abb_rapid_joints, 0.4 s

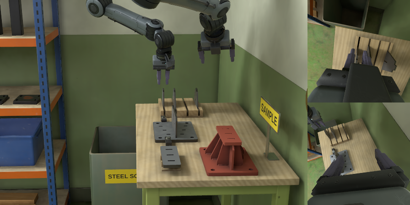R joints 36 44 -62 99 -43 -11 -143, 467 -79 312, 23 64 -74, 97 -23 10, 94. L joints -10 28 -24 95 -31 -81 150, 298 299 135, 0 31 -95, 100 0 0, 25. Torso joints 773. Base. Camera 171 -1547 594, 4 96 -29, 100 -5 0
T_ROB_R: MoveAbsJ [36.0,44.1,-62.4,99.0,-42.9,-11.1,-143.1], vmax, fine, tool0;
T_ROB_R: g_MoveTo 94.0;
T_ROB_L: MoveAbsJ [-10.1,28.0,-24.3,95.0,-31.0,-81.2,149.6], vmax, fine, tool0;
T_ROB_L: g_MoveTo 25.2;
Set_torso [773.4];
Set_base [0.0,0.0,0.0];

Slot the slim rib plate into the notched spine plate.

T_ROB_L: MoveAbsJ [-9.3,28.5,-26.0,93.4,-29.9,-79.9,149.8], vmax, fine, tool0;
